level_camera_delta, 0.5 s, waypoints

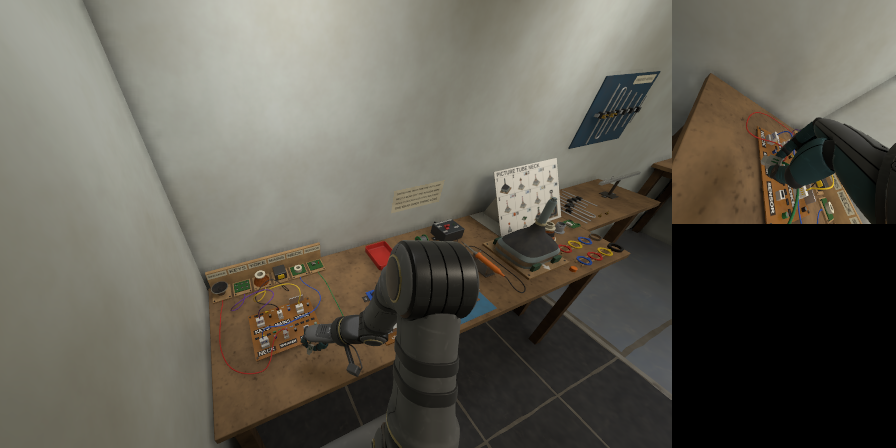R -65 679 379, -24 96 16, -94 -27 22, 3, tips 13 29 105, 13 51 105, 6 38 53. Base. Camera 1544, 0 59 81, 100 0 0

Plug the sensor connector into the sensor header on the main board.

R476498567560461484497t501513496i502488496m500500500 B500500500
